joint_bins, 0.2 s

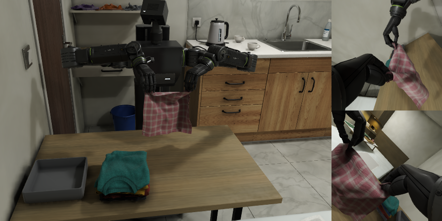R joints 106 49 -85 129 57 -72 69, 495 -85 1042, 32 10 -94, 89 29 34, 0, tips 13 42 101, 18 47 105, 3 46 104, -11 42 102, -24 45 92. L joints 93 54 -72 114 101 -53 -1, 489 81 1043, 14 -27 -95, -45 84 -31, 0, tips 14 -39 102, 16 -50 106, 3 -45 104, -11 -41 102, -23 -43 92. Torso joints 610. Base. Camera 1656 -239 1489, -89 17 -42, 17 98 2

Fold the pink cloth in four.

128 128 128 128 128 128 128 0 128 128 128 128 128 128 128 128 128 128 128 128 128 128 128 128 128 128 128 128 128 128 0 128 128 128 128 128 128 128 128 128 128 128 128 128 128 128 128 128 128 128
